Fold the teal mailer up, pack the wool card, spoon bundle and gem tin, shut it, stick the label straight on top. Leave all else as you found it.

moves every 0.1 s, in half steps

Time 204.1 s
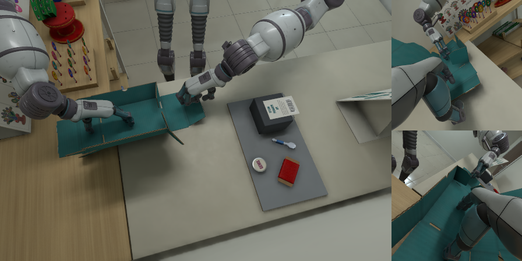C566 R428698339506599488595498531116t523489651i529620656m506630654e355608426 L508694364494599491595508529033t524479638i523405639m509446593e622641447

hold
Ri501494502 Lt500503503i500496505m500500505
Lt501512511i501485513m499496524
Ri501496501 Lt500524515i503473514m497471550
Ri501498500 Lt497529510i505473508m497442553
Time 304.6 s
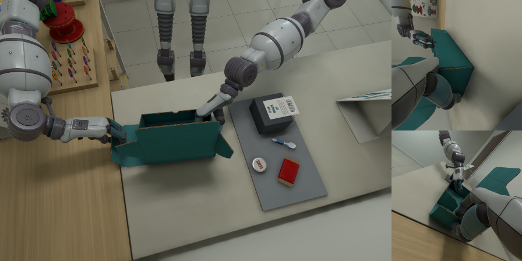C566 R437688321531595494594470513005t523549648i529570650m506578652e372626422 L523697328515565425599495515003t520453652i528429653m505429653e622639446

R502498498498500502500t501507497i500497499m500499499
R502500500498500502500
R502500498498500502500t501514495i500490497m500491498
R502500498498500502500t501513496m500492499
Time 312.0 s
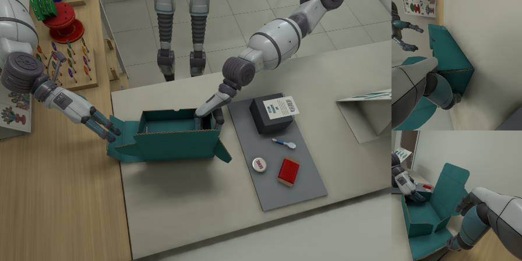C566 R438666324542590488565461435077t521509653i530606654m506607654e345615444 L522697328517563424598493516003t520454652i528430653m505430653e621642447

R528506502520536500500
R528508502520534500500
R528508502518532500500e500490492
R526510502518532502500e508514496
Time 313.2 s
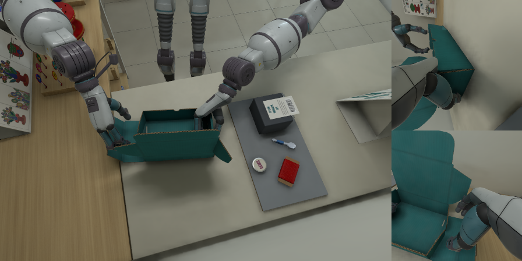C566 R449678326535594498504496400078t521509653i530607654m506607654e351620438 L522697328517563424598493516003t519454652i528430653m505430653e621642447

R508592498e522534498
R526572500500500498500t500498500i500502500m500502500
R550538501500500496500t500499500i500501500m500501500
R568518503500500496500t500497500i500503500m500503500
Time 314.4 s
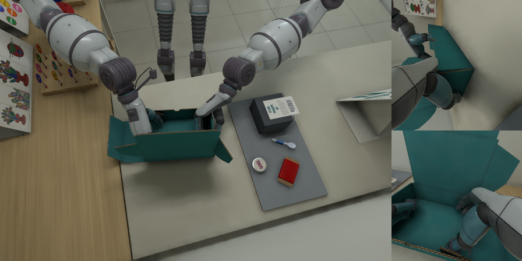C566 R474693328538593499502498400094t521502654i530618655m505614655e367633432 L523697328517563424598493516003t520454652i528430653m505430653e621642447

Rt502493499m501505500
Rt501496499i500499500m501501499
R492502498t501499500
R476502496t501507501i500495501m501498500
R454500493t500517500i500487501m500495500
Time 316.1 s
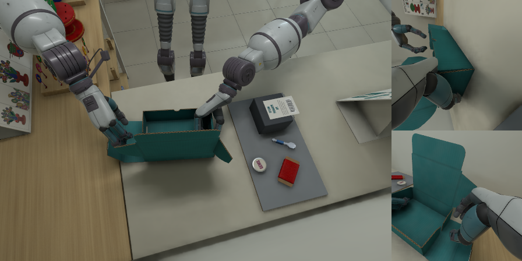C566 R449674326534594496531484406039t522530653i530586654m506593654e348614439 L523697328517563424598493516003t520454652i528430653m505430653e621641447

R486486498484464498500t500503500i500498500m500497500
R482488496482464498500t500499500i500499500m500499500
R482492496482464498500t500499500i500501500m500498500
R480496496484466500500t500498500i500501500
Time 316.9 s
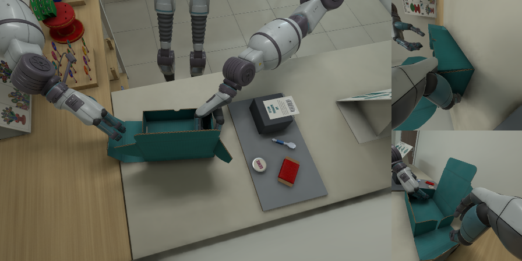C566 R442670325538592491569466436038t521529653i530587655m506587654e347615441 L523697328517563424598493516003t519454652i528430653m505430653e621642447

R478506496484464500500e520528494
R480510498484464500500e522528490
R480508498482464500500
R478510498482464500500
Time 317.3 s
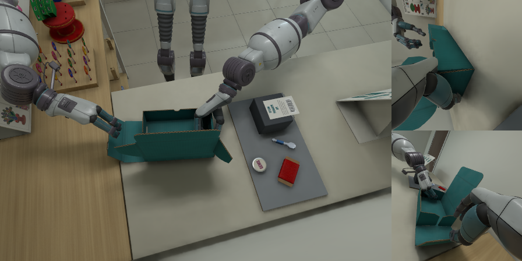C566 R437671325541591490583458463038t521529653i530587655m506587654e351620440 L523697328517563424598493516003t519454652i528430653m505430653e621642447

R480510498484464500500
R480508496484464502500
R480508496484464502500
R476510496484466502500
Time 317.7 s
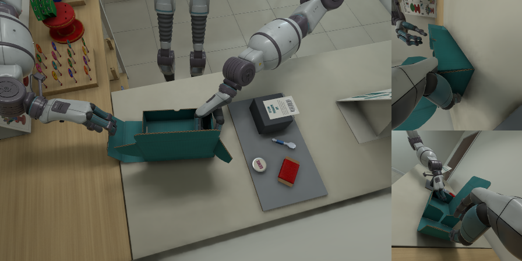C566 R433672325544589489589455490038t521529653i530587655m506587654e356624435 L523697328517563424598493516003t520454652i528430653m505430653e621642447

R474512498486468502500e524494466
R480510498492478504500
hold
R498506498500498502500
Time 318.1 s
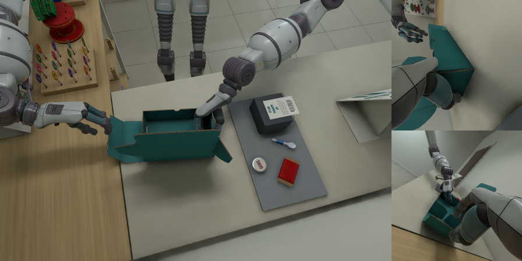C566 R429674325545588490589455508038t521529653i530587655m506587654e360623431 L523697328517563424598493516003t520454652i528430653m505430653e621641447

hold
hold
R510520498502500502500i500499500m500499500
R518538500t500504500i500496500m500496500
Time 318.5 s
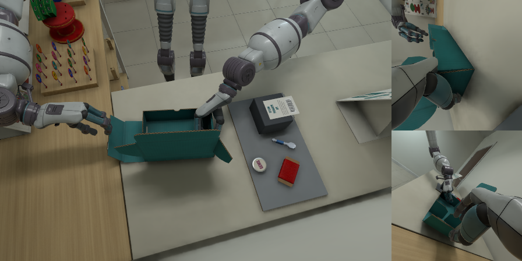C566 R429675325545589490589456508038t521529653i530587655m506587654e360623431 L523697328517563424598493516003t520454652i528430653m505430653e621641447

R524550502i500495500m500495500
R522544500t500504500i500495500m500495500
R522542500t500503500i500495500m500495500
R518540500t500503500i500495500m500495500
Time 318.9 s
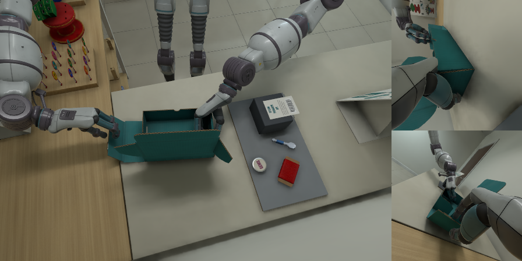C566 R434684326545589490589456508027t522533653i530581655m506581654e364628431 L523697328517563424598493516003t519454652i528430653m505430653e621641447

R512526498t500503500i500495500m500495500
Rt500504500i500495500m500495500
Rt500504500i500495500m500495500
Rt500504500i500495500m500495500
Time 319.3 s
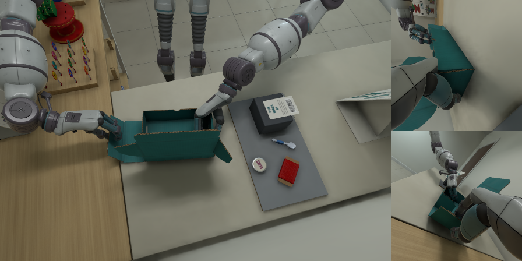C566 R435687326545589490589456508017t522537653i530574655m506575655e365629430 L523697328517563424598493516003t520454652i528430653m505430653e621641447

Rt499504500i500495500m500495500
Rt499504500i500495500m500495500
Rt500504500i500494500m500495500
Rt500504500i500494500m500495500
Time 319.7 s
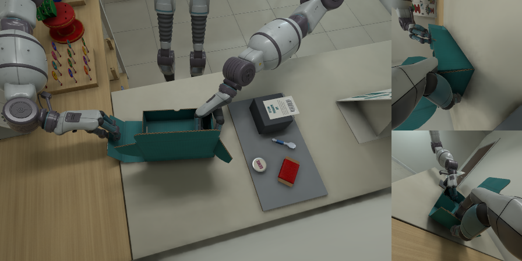C566 R435687326545589490589456508006t521542653i530568655m506569655e365629430 L523697328517563424598493516003t519454652i528430653m505430653e621641447

Rt500504500m500496500
Rt500504500
Rt500505499i500495498m500498499
Rt502516494i499488495m500495497
R502500498500500504500t503527489i499481491m500491495e492492500
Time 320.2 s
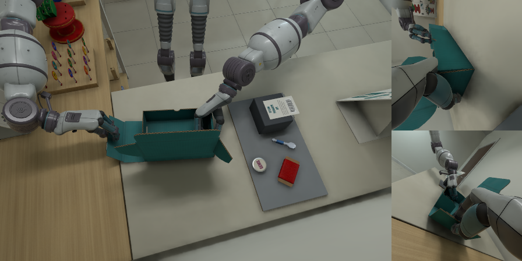C566 R435687326545589490589456508000t521545653i530564655m506565654e365629430 L523697328517563424598493516003t519454652i528430653m505430653e621641447

R512488498500500516500t504529487i499479490m501490495e482474498
R524472498498500528500t503529487e476458492
R534462500498500536500
R536464500497500538500t504529488i500479491
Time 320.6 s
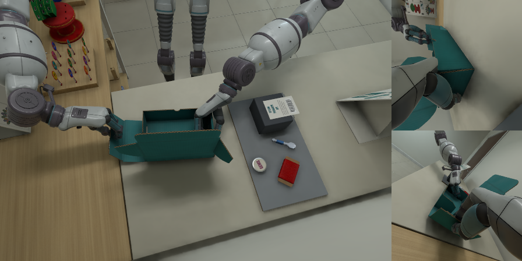C566 R439682326529595489595471508000t521547652i527564654m507564654e361622429 L523697328517563424598493516003t520454652i528430653m505430653e621641447

R542466501497500538500
R546464501497500538500
R550464503499500538500
R556468503499500538500
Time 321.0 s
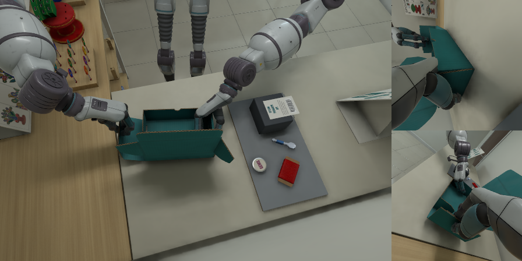C566 R446676327503599486600498508000t522546652i531563655m507564654e362612422 L523697328516563424599494515003t520454652i528430653m505430653e622641447

R562472503498500536500e531454448
R564476501498498534500e539458447
R566482503498498532500e549464445
R564488503500500530500
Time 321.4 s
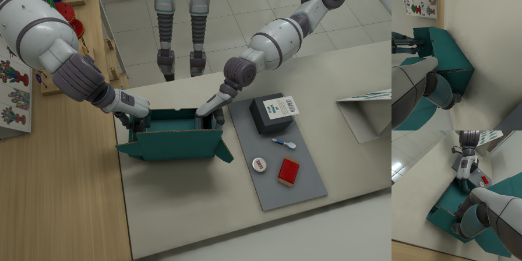C566 R458671328479596484597523508000t522547652i531563655m507565654e370604412 L523697328516563424599494515003t520454652i528430653m505430653e622641447

R544494501500500518500
hold
hold
hold
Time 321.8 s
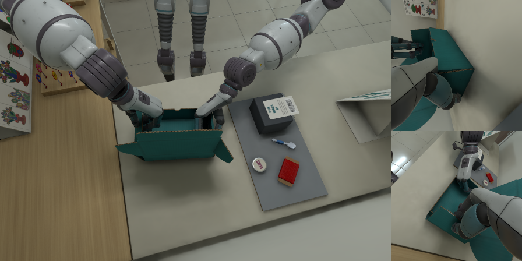C566 R463670328471594484595531507000t522547652i531563655m507565654e375602408 L523697328516563424599494515003t520454652i528430653m505430653e622641447

R500500498500500500500
R500500498t503522492i498484493m500492496
R492502498500500496500t501508498i499495498m500497499
R480506496502498490500t500499500i499500500m500501500
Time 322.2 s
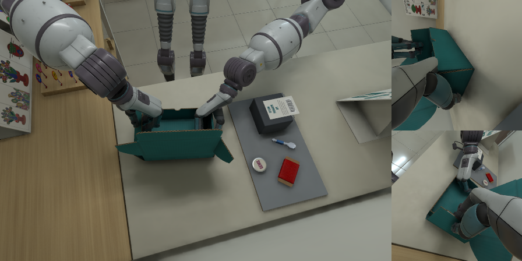C566 R462669328471594483595530507000t522546653i532563655m507565655e374602408 L523697328515563424599494515003t520454652i528430653m505430653e622641447

R472508496502498488500i499501500
R472508496500500488500t500501500i500499500m500500499
R474508496500500490500i500499500
R476506494500500490500t500500499i500501499m500502500
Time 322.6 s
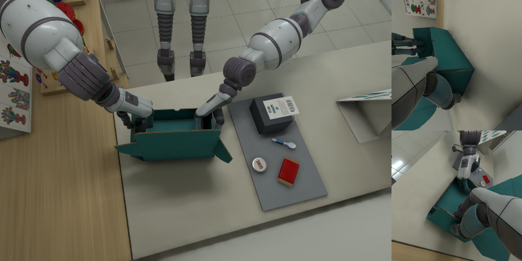C566 R457671327479596484597522508001t522544653i531565656m507566654e369605412 L523697328516563424599494515003t520454652i528430653m505430653e622641447

R474508494502500488500t500496499i500507499m500507500
R472510496502500486500t499499499i500508500m500504500
R474512496502498484500t499496500i500507500m500505500
R476512496502500484500t499496500i499505500m500503500
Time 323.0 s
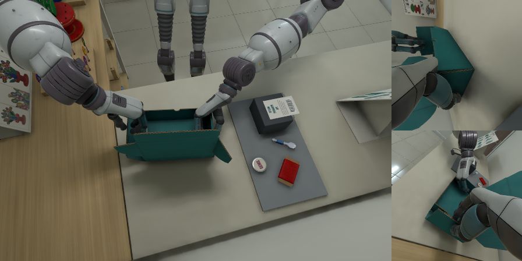C566 R452672327488598485599513509010t522541652i531572655m507571654e366607416 L523697328516563424599493516003t519454652i528430653m505430653e622641447

R476516496502500482500t500493500i499506499m499507500
R476512496500500482500t500496501i499503500m499503500
R476514498500500482500t500495501i500505500m499505500e484514522
R476506496500500484500i500503500m500504500
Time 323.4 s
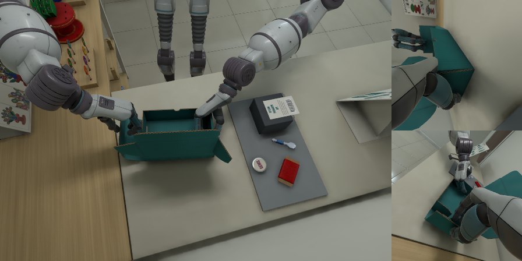C566 R448674326501599486600500509022t521535653i530577655m506577654e363611421 L523697328516563424599493516003t519454652i528430653m505430653e622641447

R480480496502500486500t500494500i500506500m500507500
R482452496502500488500t500498500i500502500m500502500
R470446496500500486500t500496500i500504500m500504500
R450464497498500480500t500498500m500502500
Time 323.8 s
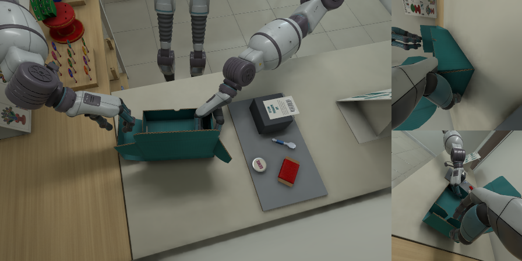C566 R444667326511599487599491509031t521531653i530582654m506582654e359610424 L523697328516563424599493516003t519454652i528430653m505429653e621641447

R420494499498502472500t500495500i500505500m500506500e469516542
R404520497498502464500t500498500i500502500m500502500e475530546
R426544495499502462500t500496500i500504500m500504500e494546536
R466562496499502460500t500498500i500502500m500502500e516562522
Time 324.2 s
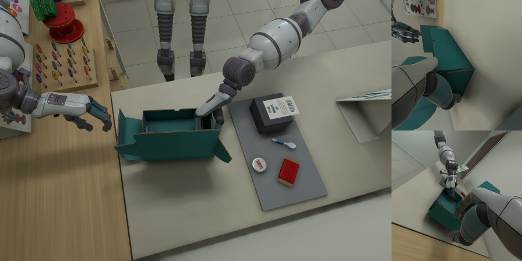C566 R428668325533593485595468509039t521527653i530586654m506586654e355616432 L523697328516563424599493516003t519454652i528430653m505430653e621641447

R500572494499502462500t500497500i500504500m500504500e532570512
R512570494498502464500t500499500e538566507
R512550498498502478500t501500500e528544504
hold
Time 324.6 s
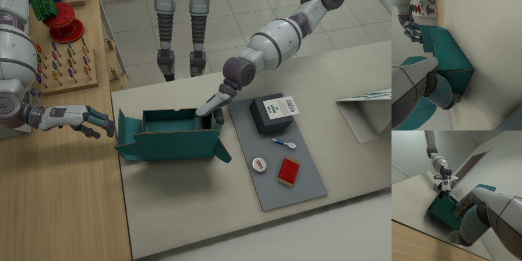C566 R430680325553583485585447508045t521525653i530590654m506590654e361628434 L523697328516563424599493516003t519454652i528430653m505430653e622642447

hold
Rt500501500
R502506498
hold
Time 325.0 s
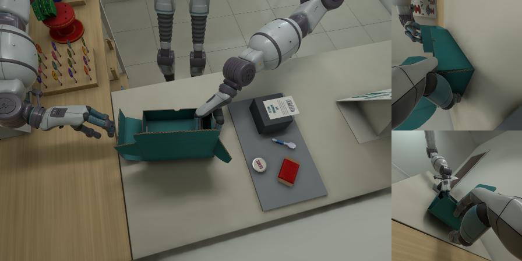C566 R430680325553583484585447508044t522526653i530590654m506590654e361628434 L523697328516563424599493516003t519454652i528430653m505430653e621641447

R512504500t500498500i499503500m500502500
R532504508502500500500
R548506513502502498500t500497500i500503500m500503500
R554506511502502498500t500497500i500503500m500503500
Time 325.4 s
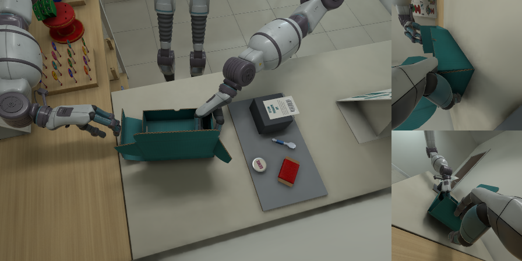C566 R435681327554583484584447507048t521524653i530593655m506592654e361630435 L523697328516563424599493516003t519454652i528430653m505430653e622641447

R554508507502502496500t500497500m500503500
R556510505500500496500t500496500i500504500m500504500e510514500
R554514503498502494500m500502500e512516502
R552516503496502494500i500503500m500502500e514520504
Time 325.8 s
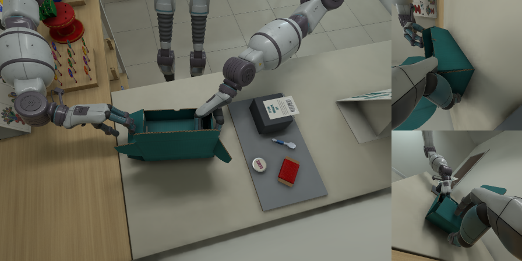C566 R446682328556582484583445506056t521520653i530596654m506596654e363633435 L523697328516563424599493516003t519454652i528430653m505430653e622641447

R540516501496502494500
Ri500501500
R506506498
hold
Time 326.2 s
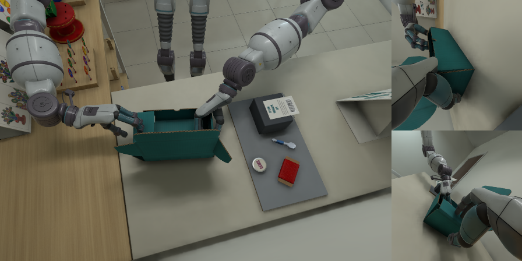C566 R451684329558580482581442506058t521520653i530598654m506597654e365635436 L523697328516563424599493516003t519454652i528430653m505430653e621641447

hold
R514504496498502498500t500502500i500497500m500497500
R526504494t500504500i500498500m500499500
R534504492496504496500t501514498i500492499m500496499
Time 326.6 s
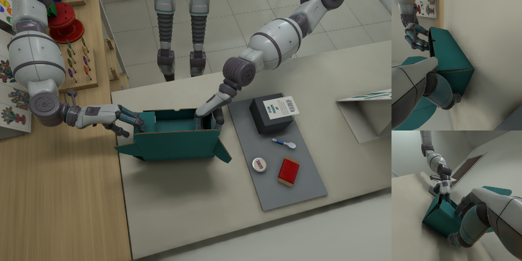C566 R453684329559579481581441506056t521520653i529597654m506596654e367637436 L523697328516563424599493516003t519454652i528430653m505430653e622641447

R536502488494504496500t501518497i500490499m500495499
R540498489492506498500t501509498i500494499m500497499
R540492487488508504500t500501500i500498500m500497500e500502502
R530498488486508516500t499497501e486486500
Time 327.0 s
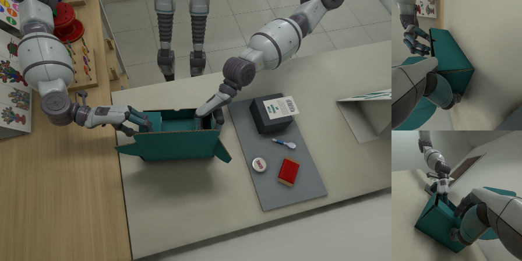C566 R461683326559577474580441506038t523533651i529590653m506591653e368639436 L523697328516563424599493516003t519454652i528430653m505430653e622641447

R518510490484508528500t499499501
R512518494484508534500m500499500
R510518494484506536500t500502500i500498500m500498500
R508518494486506536500
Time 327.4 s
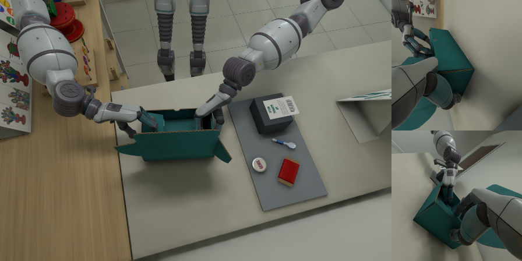C566 R464685325540584462591460508038t522531652i529590654m506590654e364633435 L523697328516563424599493516003t519454652i528430653m505430653e621641447

R508520494486506536500i500497500
R504520494484506530500t500502500m500499500e484462486
R502518494482504524500
R498520494482502522500m500499500
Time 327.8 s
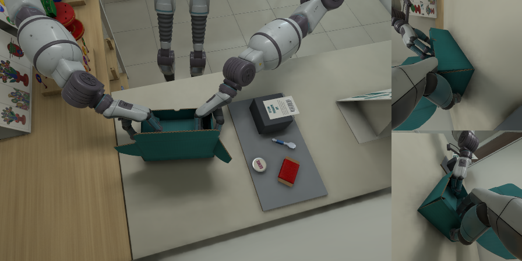C566 R464688323520584450598481508035t522533652i529588654m506588654e361626432 L523697328516563424599493516003t519454652i528430653m505430653e621641447

R500522494482502520500t500502500i500498500m500499500
R498520492482502518500i500497500
R498518492484502516500m500499500
R496516494486502512500t500502500m500498500
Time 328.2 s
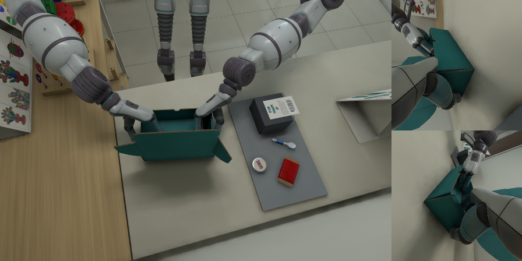C566 R463692322509579440600494508033t522534652i529587654m506587654e360624432 L523697328516563424599493516003t519454652i528430653m505429653e621641447

R498514496488500506500t500503499i500497500
R498514498490500504500t500504499i500496500m500498500
R498514496492500502500t500504499i500495499m500498500
R498512496492500502500t500504499i500495499m500498500
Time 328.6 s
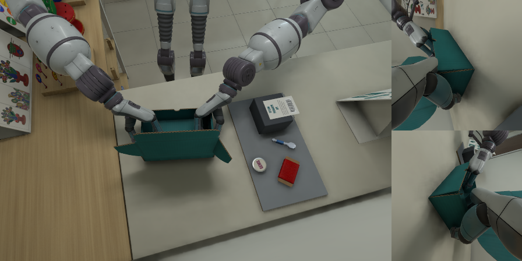C566 R463694321507575434600498508026t522538652i529584654m506585654e360625433 L523697328516563424599493516003t519454652i528430653m505430653e621641447

R496512496490500502500t500504499i500495499m500497500
R496512496490500502500t500504500i500496500
R498512496492500502500t500505500i500495500m500497500
R500510498t500505499i500495499m500497499
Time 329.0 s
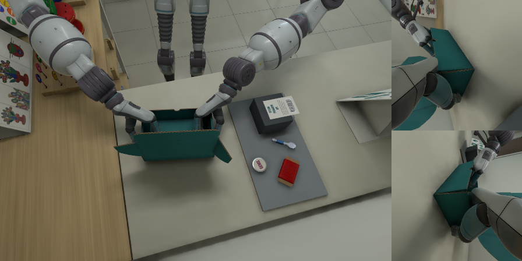C566 R462695321506570429600499508018t522543651i529581654m506582654e360627434 L523697328516563424599493516003t519454652i528430653m505430653e621641447

R500506498t500506498i500493498m500496499
Rt501507498i500493498m500496499
R500502498500500500500t501507498
Rt501507498i500495499m500498500
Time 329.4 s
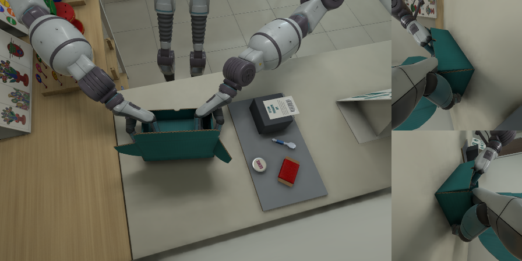C566 R462696320506570429600500508011t522546650i529577653m506577652e360627435 L523697328516563424599493516003t519454652i528430653m505430653e621641447

R502502500t501508498i500494499m500498500
Rt501509498i500493499m500497500
Rt501511497i500492498
Rt502513496i500492498m500496499
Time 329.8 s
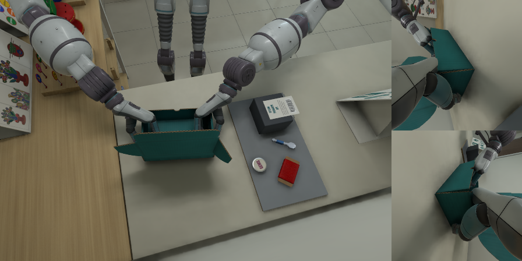C566 R462696321506570429600500508008t522547651i529575653m506575653e360627435 L523697328516563424599493516003t519454652i528430653m505430653e621641447

R502502498500500500500t502514496i500491498m500496499
Rt502515495i500490497m500495499
Rt502516495i500490497
Rt503517494i500489496m500494498
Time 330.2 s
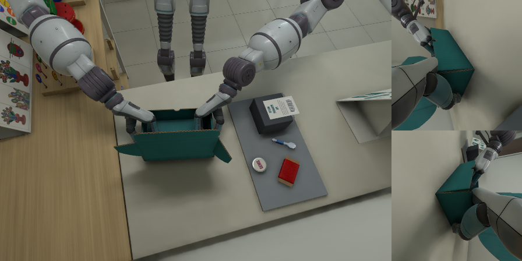C566 R461696321506570428600500508005t522548651i530573653m506574653e359627435 L523697328516563424599493516003t519454652i528430653m505430653e622641447

Rt503518494i500488496
R504508498492500500500t503517494m500494498
R504516500482500500500t502513496i500492498m501495499
R504522504476500498500t502510497i500494498m501496499
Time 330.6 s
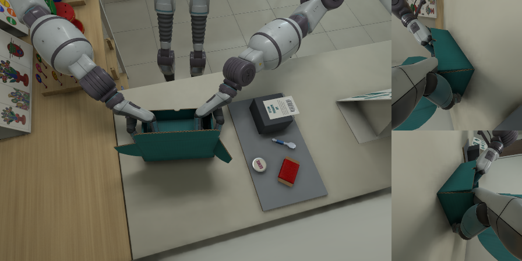C566 R462696320506565425600500508004t522548651i530572653m506573654e359629437 L523697328516563424599493516003t519454652i528430653m505430653e621641447

R502528504474500498500t502508498i500496499m500497499
R500532502476500500500t500507498m500498499
Rt499507498m500499499
Rt500506498i499497499
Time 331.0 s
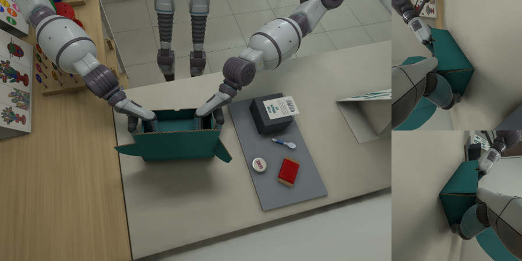C566 R462696321505561421600500506006t521546652i530572653m506573654e360633440 L523697328517563424598493516003t519454652i528430653m505429653e621641447

Ri500498499
Rt501506498i500498499
hold
hold
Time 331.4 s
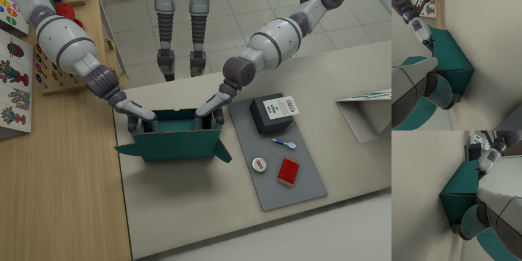C566 R462696321505561421600500506006t521546652i530572653m506573653e360633440 L523697328517563424598493516003t519454652i528430653m505429653e621641447

R498516498490496500500t501503499i500499500m500499500 L502510500496510506500t503484495i501509497m501505498
R500508498498494500500t500501500i500499500m500500501e490474484 L502504500494516512500t500499500i500501500m500501500
R500504496498496500500t501500500i500501500m500501500e490476486 L502502500494514512500t500501500i500499500m500499500
R500496498i500501500e492486496 L502496500t500499500i499500500m499500500
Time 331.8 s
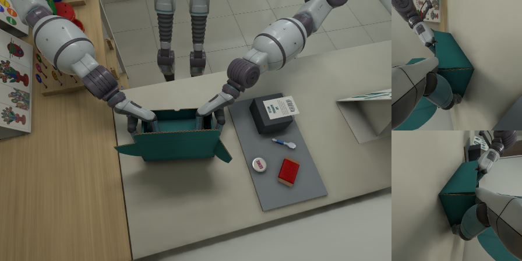C566 R462696321505564423600500507007t520544652i530571653m506573654e359630437 L522697328509563423599499511007t519457653i528430653m505429654e624638446

R498460502496498500500t500500499i500502500e488484504 L502458502498506502500t500498499
R498416506498496500500t500501500i501500500 L502412504i500501500m500500499
R498390512502496500500t500497500i500503500m500503500 L506382510t500500499i500497500m501497500
R494404520510492502500t500492500i500507500m500507500 L512396520502500502500t500506500i501491500m501491500
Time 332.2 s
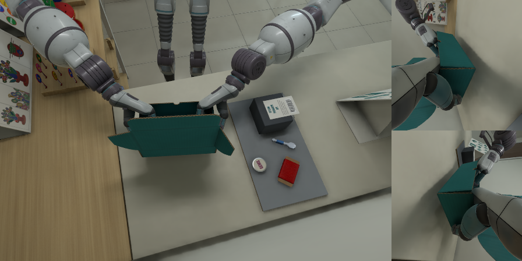C566 R462682322507563423600500509010t521544652i530574653m506574653e355624438 L523681329507562422600499509009t519457652i528428654m505427654e629630445

R484420514520488506500t500487501i500514501m500511501 L522420516502492506500t501512500i501485500m501487500
R474428500528482508500t501486501i500517501m500512501 L532446508502480510500t502515501i502482500m501485500
R464442490534478508500t501486501i500519500m500514501 L536476506504470514500t502513500i502481499m501483499
R454448481534476508500t500487501i499518499m500516500 L536486504504466518500t501511500i502484499m501483498
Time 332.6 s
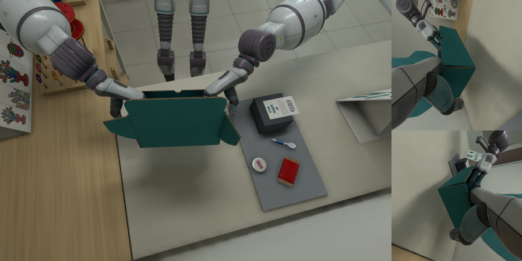C566 R457667323510575435598504520044t521529653i530595655m506591655e352611432 L528668332512564424598506521044t521471653i530407654m506406655e633629450

R446452475534478510500t500488500i499517498m500516498 L536490504504464518500t500511500i500491500m501486497
R440456473534478510500t500488500i500515498m500515498 L538492505504462518500t500511500i499494501m500491498
R438456471536478510500t500488500i500510499m500511498 L542496501504460516500t500512500i499496501m499496499
R432458471536478510500i501500501m500504498 L548498497504460516500t500510500i499499501
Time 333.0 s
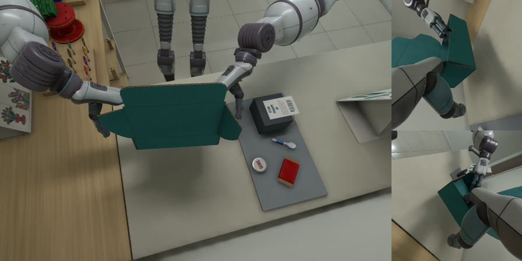C566 R449658319512588455594505535089t521514653i528628649m505618654e357603422 L533665334520569430588518543085t521484653i531383653m509375651e630638457

R422456469534476510500i502489504m501497499 L558502493504458516500i498506502m498513502
R412458467534474508500i503478507m501489500 L564504491504458516500i498513503m497522503
R400456467532476508500i504465511m503478501e553450441 L572504487504456518500i496520503m496532503
R502502502498500500500i507454514m505469502 L500500500500502500500t500508500i494520504m492532504
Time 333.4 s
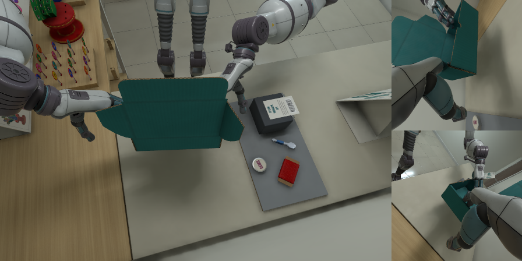C566 R441650314509597477588502547112t521510654i525642645m501641650e368596410 L538663334531572438574523563100t521491653i533375653m513364650e623647460

R522510508492504496500i506456509m506465502 L484502504500512498500m491530503
Ri501489501m500489502 Lt501506501i500496500m497501502
Ri500499500m499496502 Li501495500m500495502
Ri500504500m499500502 Lt500501500i501496499m501493501
